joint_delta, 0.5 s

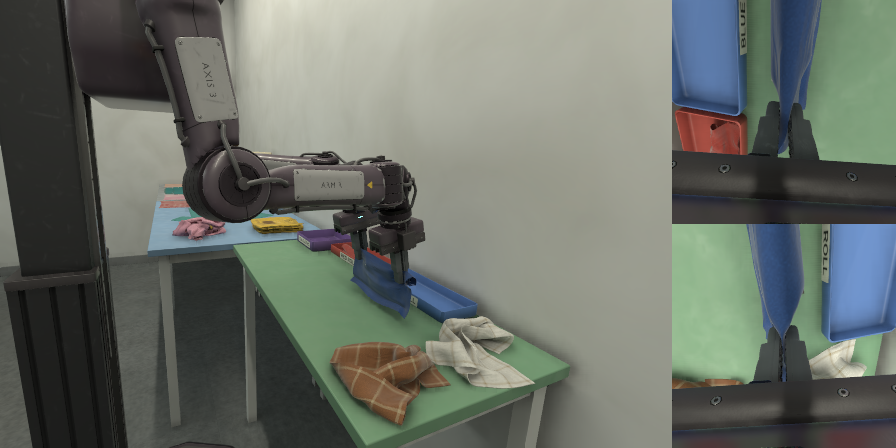R joints 7 7 -13 87 -31 -79 -46, 506 -148 102, 21 0 -98, 98 -1 21, 3. L joints 17 3 -31 78 -30 -79 -30, 508 30 102, 20 -1 -98, -98 1 -20, 8. Torso joints 870. Base. Camera 58 -721 365, 43 88 -21, 90 -44 3

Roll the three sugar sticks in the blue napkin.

R592525454418540570500499 L593511451417548574496500 B500500500
